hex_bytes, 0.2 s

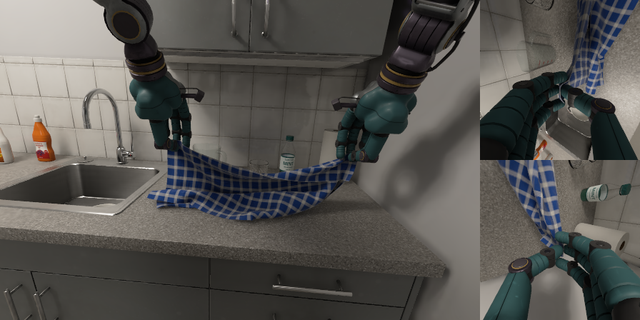R 358 160 639, 4 84 54, 6 -54 84, 0, tips 0 -7 229, 37 1 230, 0 19 236, -37 0 230. L -204 154 680, 5 83 55, -6 55 -83, 0, tips 0 15 231, 37 5 230, 0 -12 236, -37 2 230. Camera 1271, 1 29 96, 100 -4 0

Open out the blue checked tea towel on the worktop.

81887D72B6EF7FE7FDFFF8008008008008008008008008008008008007F677672F9047FA7EEFFF800800800800800800800800800800800800
